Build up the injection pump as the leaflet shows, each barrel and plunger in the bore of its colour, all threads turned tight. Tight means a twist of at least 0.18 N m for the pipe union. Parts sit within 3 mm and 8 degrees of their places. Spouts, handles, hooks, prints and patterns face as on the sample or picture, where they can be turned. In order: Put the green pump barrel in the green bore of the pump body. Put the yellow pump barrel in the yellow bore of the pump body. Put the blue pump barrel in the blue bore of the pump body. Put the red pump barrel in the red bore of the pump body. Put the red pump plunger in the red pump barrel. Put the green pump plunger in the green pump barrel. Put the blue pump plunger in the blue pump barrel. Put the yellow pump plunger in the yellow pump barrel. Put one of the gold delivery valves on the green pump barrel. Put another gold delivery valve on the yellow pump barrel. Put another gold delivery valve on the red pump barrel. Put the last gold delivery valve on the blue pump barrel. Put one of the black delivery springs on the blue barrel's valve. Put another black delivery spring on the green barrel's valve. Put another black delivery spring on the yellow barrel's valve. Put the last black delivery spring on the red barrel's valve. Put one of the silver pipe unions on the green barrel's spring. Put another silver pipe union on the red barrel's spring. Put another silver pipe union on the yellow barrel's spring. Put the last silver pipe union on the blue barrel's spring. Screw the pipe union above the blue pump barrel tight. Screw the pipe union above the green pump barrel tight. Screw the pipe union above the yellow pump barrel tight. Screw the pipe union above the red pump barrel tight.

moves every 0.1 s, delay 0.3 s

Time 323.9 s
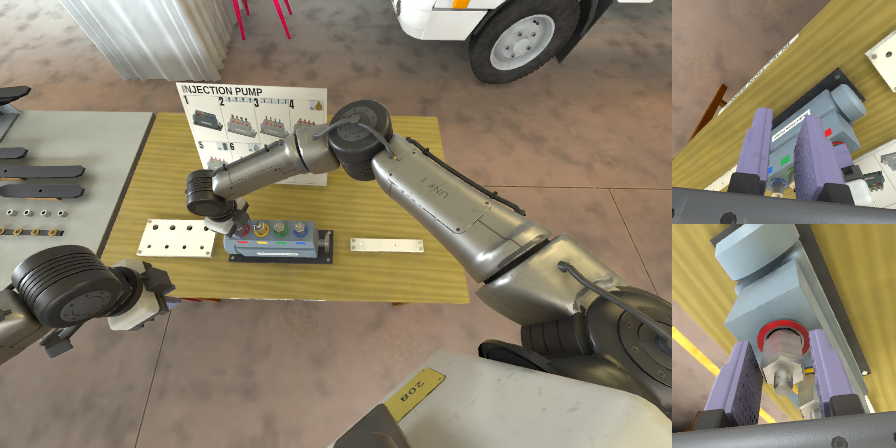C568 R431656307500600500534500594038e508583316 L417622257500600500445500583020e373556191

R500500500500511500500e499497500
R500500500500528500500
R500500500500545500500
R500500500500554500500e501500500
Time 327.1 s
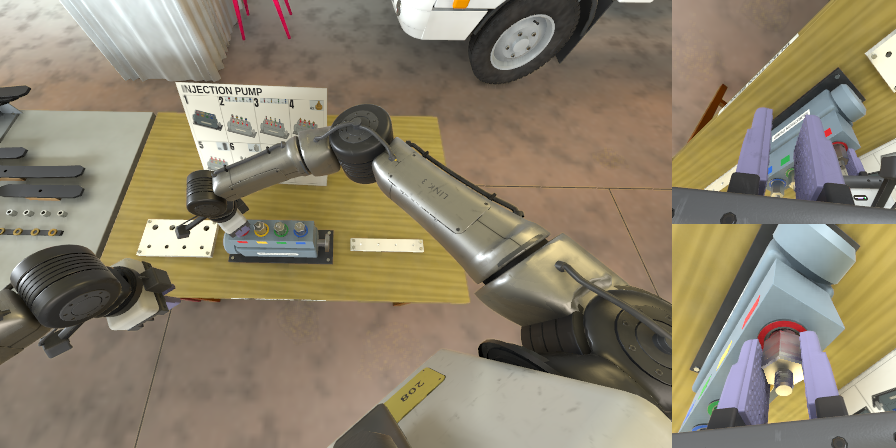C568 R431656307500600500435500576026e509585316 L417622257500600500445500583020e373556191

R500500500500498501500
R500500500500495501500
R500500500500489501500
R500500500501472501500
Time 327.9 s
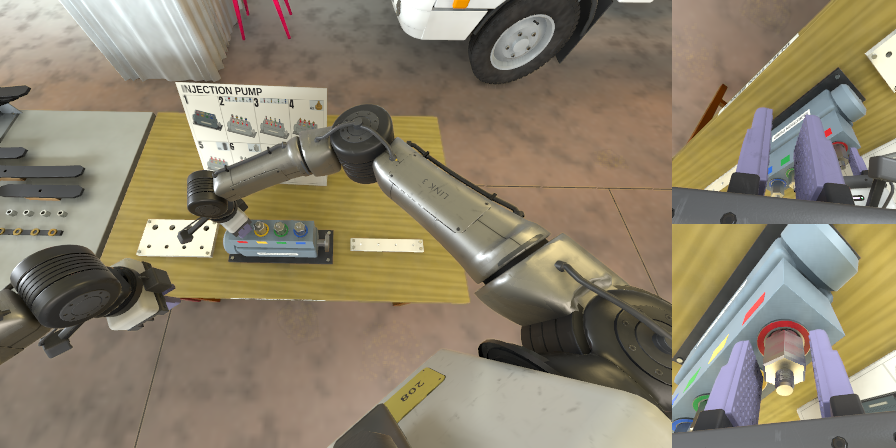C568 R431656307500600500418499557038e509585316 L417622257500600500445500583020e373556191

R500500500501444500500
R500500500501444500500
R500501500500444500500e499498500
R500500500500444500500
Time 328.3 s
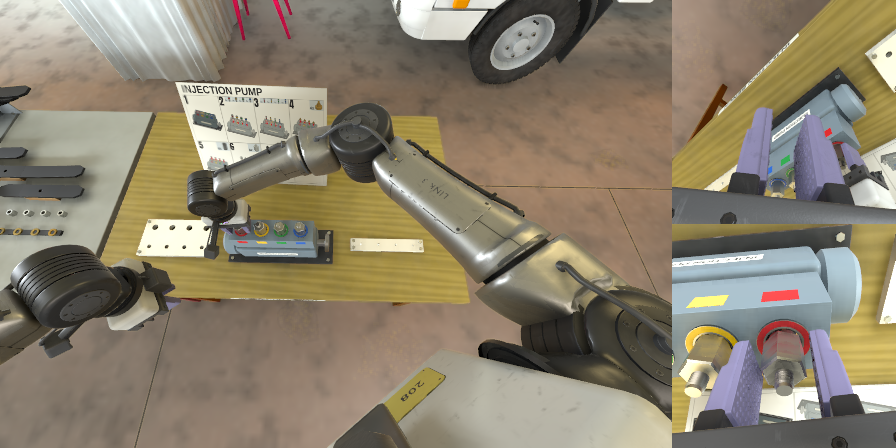C568 R431656307500600500402500482038e509584316 L417622257500600500445500583020e373556191

R500499500501444500500
R500500500501444500500
R500500500501443499500e499498499
R500500500500444499500
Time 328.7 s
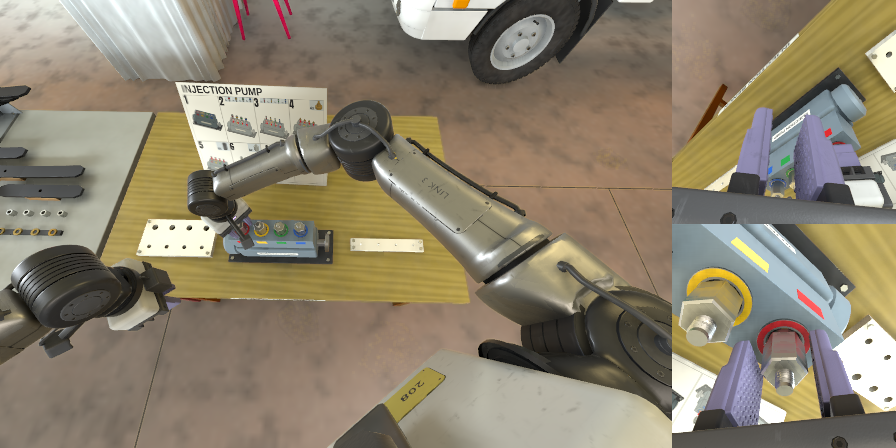C568 R431656307499600500444500417038e508583316 L417622257500600500445500583020e373556191

R500500500500444500500e499497500
R500501500500444500500
R500500500501444500500
R499499499501444500500e500498500
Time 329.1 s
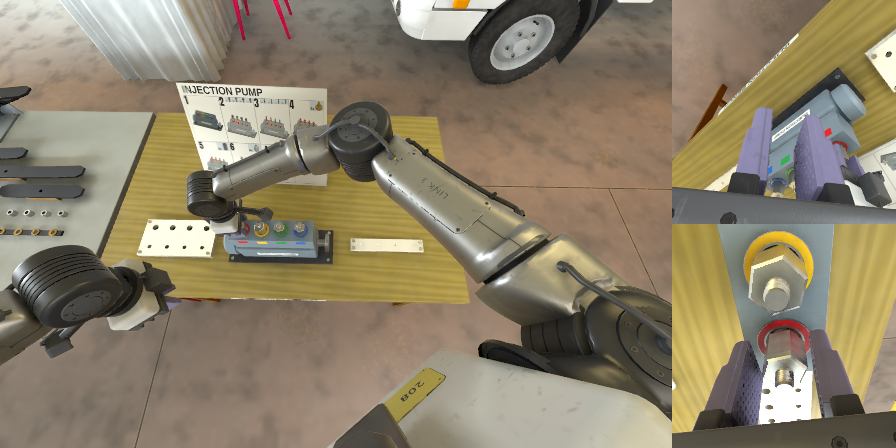C568 R431656307500600500520500402038e508583316 L417622257500600500445500583020e373556191

R500500500500444500500
R500500500500444500500
R500500500500444500500e500498500
R500500500501444500500
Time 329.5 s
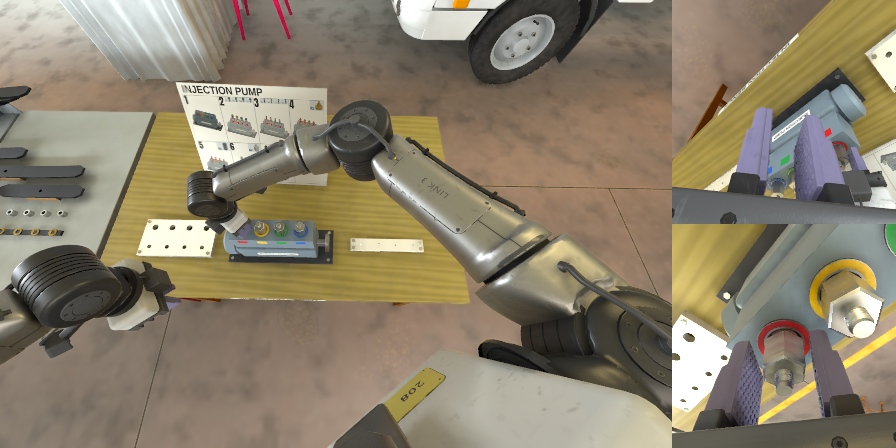C568 R431656307500600500584501445038e508583316 L417622257500600500445500583020e373555191

R500499500501444500500
R500500500500444500500e500498500
R500500500500444500500
R500500500501444500500
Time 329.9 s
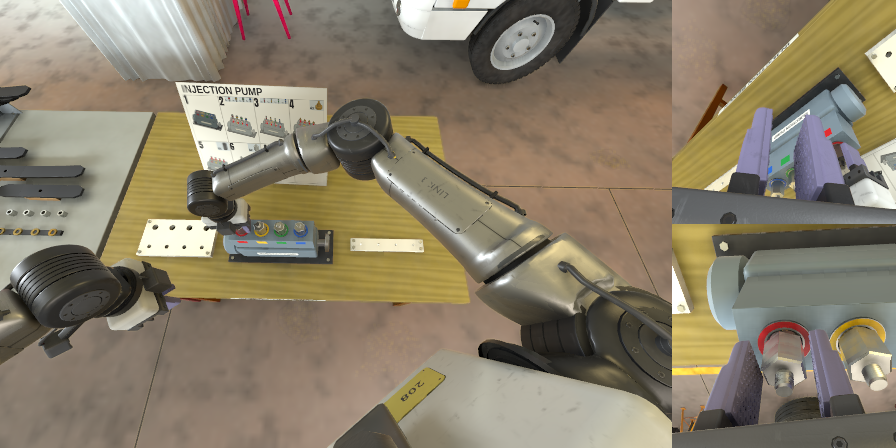C568 R431656307500600500599500511038e508582316 L417622257500600500445500583020e373556191

R500500500501448500500
R500500500500466500500
R500500500500486500500e500497500
R500500500
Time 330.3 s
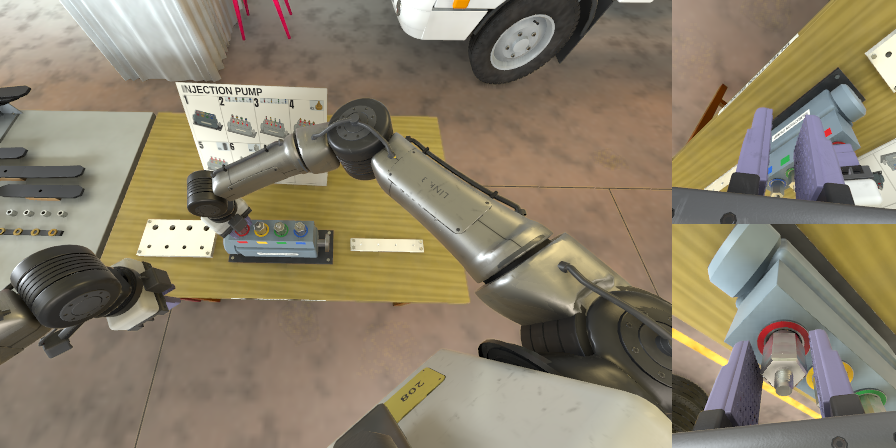C568 R431656307500600501554500584038e508582316 L417622257500600500445500583020e373556191

hold
R500500500500500500462
R500500500499499500500
hold
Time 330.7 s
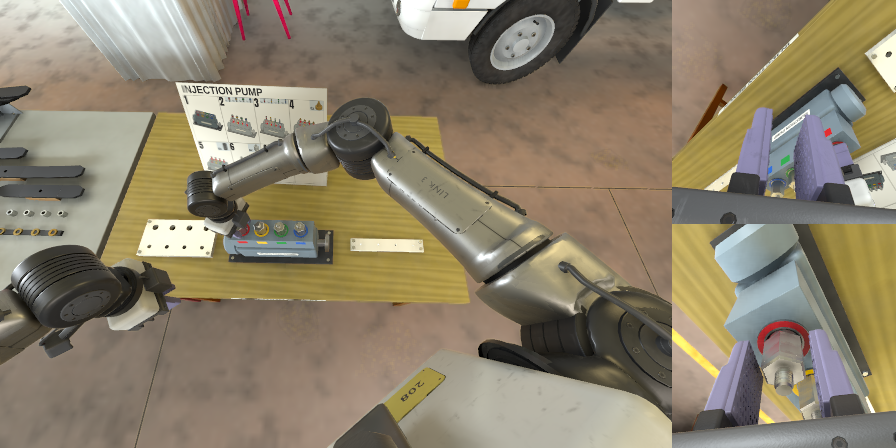C568 R431656307500600500535500594038e508582316 L417622257500600500445500583020e373556191

R500500500500503500500
R500500500500510500500
R500500500500527499500
R500500500500544499500e499499499
R500500500499554500500
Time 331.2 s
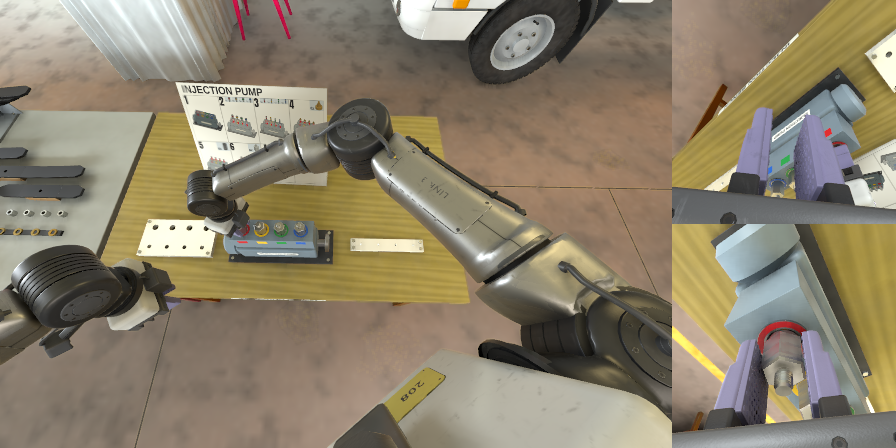C568 R431656307500600500534501594028e508582316 L417622257500600500445500583020e373556191

R500500500499556500500
R500500500499556500500e499500500
R500500500499556500500
R500500500499556500500
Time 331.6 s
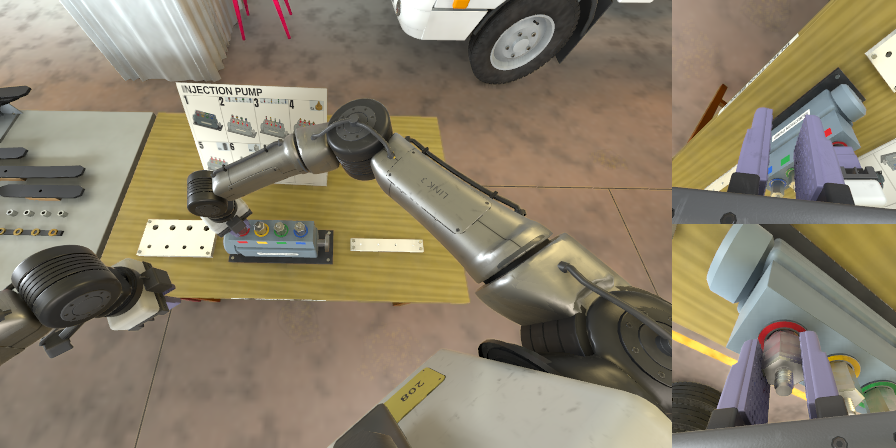C568 R431656307500600500578500563026e508582316 L417622257500600500445500583020e373556191

R500500500499556500500e500501500
R500500500499556500500
R500500500499556500500
R500500500499556500500e499501500
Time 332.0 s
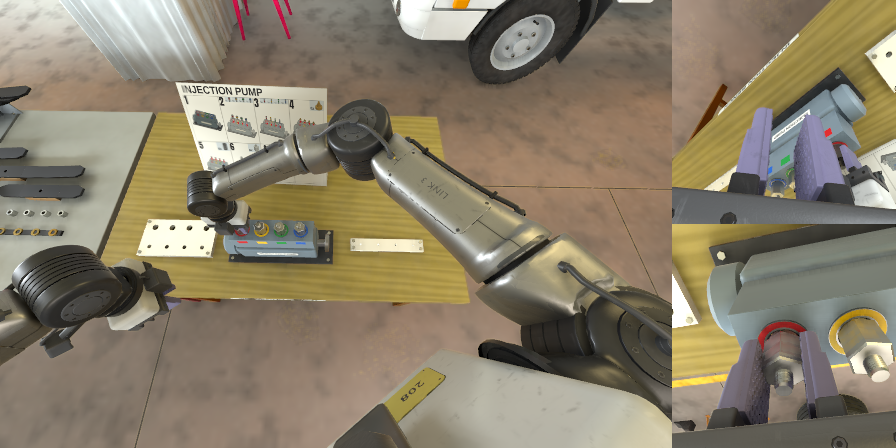C568 R431656307500600500599500488026e508583316 L417622257500600500445500583020e373556191

R499500500499556500500
R499500500499556501500
R499500500499556501500e502501501
R499500500499556501500
